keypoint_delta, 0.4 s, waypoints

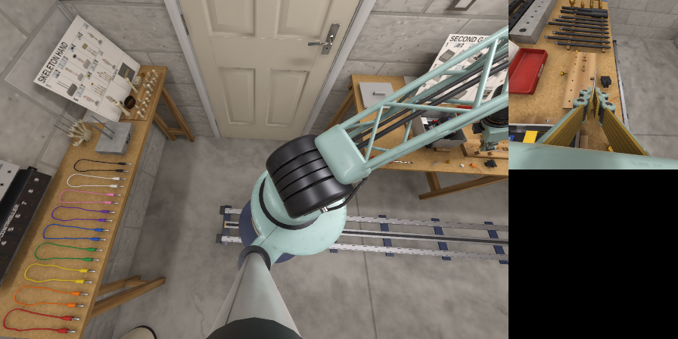R 1039 726 393, 64 77 -9, -15 1 -99, 2. Base. Head -45 69. Camera 1628, 0 93 36, 100 0 0

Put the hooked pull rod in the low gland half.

R461451553480501425466501440
